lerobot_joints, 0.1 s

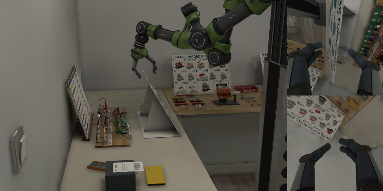R joints 54 7 136 -54 -96 -116, 238 -644 443, 8 -55 -83, 74 59 -31, 21, tips 0 -20 146, 12 18 146, -12 19 147. L joints -43 47 54 -14 -85 -138, 547 -221 292, -33 0 -95, 95 0 -33, 65, tips 0 42 146, 12 -41 147, -12 -40 147. Torso joints 764. Base. Camera 711 1642 709, -8 -96 -28, -100 8 -1
{"right_j1.pos": 53.6, "right_j2.pos": 6.8, "right_j3.pos": 135.9, "right_j4.pos": -54.4, "right_j5.pos": -96.2, "right_j6.pos": -116.4, "right_grip.pos": 17, "right_thumb_x.pos": 0.0, "right_thumb_y.pos": -19.6, "right_thumb_z.pos": 145.6, "right_index_x.pos": 11.5, "right_index_y.pos": 18.3, "right_index_z.pos": 146.4, "right_middle_x.pos": -11.5, "right_middle_y.pos": 18.7, "right_middle_z.pos": 146.7, "left_j1.pos": -43.1, "left_j2.pos": 47.2, "left_j3.pos": 53.9, "left_j4.pos": -14.4, "left_j5.pos": -85.5, "left_j6.pos": -137.7, "left_grip.pos": 52, "left_thumb_x.pos": 0.0, "left_thumb_y.pos": 41.7, "left_thumb_z.pos": 145.5, "left_index_x.pos": 11.5, "left_index_y.pos": -40.6, "left_index_z.pos": 146.9, "left_middle_x.pos": -11.5, "left_middle_y.pos": -40.5, "left_middle_z.pos": 146.6, "t1.pos": 764.5, "forward.pos": 0.0, "left.pos": 0.0, "turn_left.pos": 0.0}

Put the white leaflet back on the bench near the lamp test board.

{"right_j1.pos": 53.6, "right_j2.pos": 6.8, "right_j3.pos": 135.9, "right_j4.pos": -54.4, "right_j5.pos": -96.2, "right_j6.pos": -116.4, "right_grip.pos": 17, "right_thumb_x.pos": 0.0, "right_thumb_y.pos": -19.5, "right_thumb_z.pos": 145.7, "right_index_x.pos": 11.5, "right_index_y.pos": 18.7, "right_index_z.pos": 146.3, "right_middle_x.pos": -11.5, "right_middle_y.pos": 19.3, "right_middle_z.pos": 146.4, "left_j1.pos": -42.9, "left_j2.pos": 46.5, "left_j3.pos": 60.2, "left_j4.pos": -14.3, "left_j5.pos": -91.0, "left_j6.pos": -139.3, "left_grip.pos": 52, "left_thumb_x.pos": 0.0, "left_thumb_y.pos": 41.9, "left_thumb_z.pos": 145.5, "left_index_x.pos": 11.5, "left_index_y.pos": -41.0, "left_index_z.pos": 146.9, "left_middle_x.pos": -11.5, "left_middle_y.pos": -40.4, "left_middle_z.pos": 146.6, "t1.pos": 764.4, "forward.pos": 0.0, "left.pos": -0.2, "turn_left.pos": 0.0}
